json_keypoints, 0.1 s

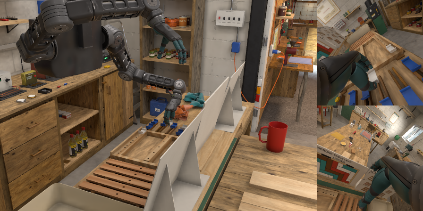R 592 9 590, 0 0 -100, 100 0 0, 96, tips 15 -12 123, 21 106 124, 4 106 125, -13 107 122. L 322 420 101, 1 -9 -100, -21 97 -10, 42, tips 15 -18 124, 24 -75 125, 6 -75 125, -10 -42 56. Base. Camera 1283 -1053 866, -54 76 -35, 81 58 2
{"right": {"points": [592.0, 9.2, 710.3, 534.0, 9.3, 590.3, 650.0, 9.3, 590.3], "thumb": [14.9, -12.0, 123.1], "index": [21.1, 105.6, 124.2], "middle": [3.9, 106.3, 125.3], "ring": [-12.5, 106.7, 121.6]}, "left": {"points": [320.6, 431.8, 220.5, 315.8, 450.5, 98.1, 328.5, 390.3, 104.0], "thumb": [15.1, -17.9, 124.4], "index": [24.0, -74.7, 125.3], "middle": [6.0, -74.8, 125.1], "ring": [-10.1, -42.2, 56.2]}, "base": [0.0, 0.0, 0.000]}

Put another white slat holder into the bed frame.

{"right": {"points": [592.1, 9.3, 710.3, 534.1, 9.3, 590.3, 650.1, 9.3, 590.3]}, "left": {"points": [318.5, 411.5, 234.9, 315.0, 422.7, 113.2, 324.7, 376.8, 117.8], "thumb": [16.2, -38.3, 120.2], "index": [22.7, -63.6, 123.4], "middle": [6.3, -64.6, 122.8], "ring": [-10.1, -42.1, 56.2]}}
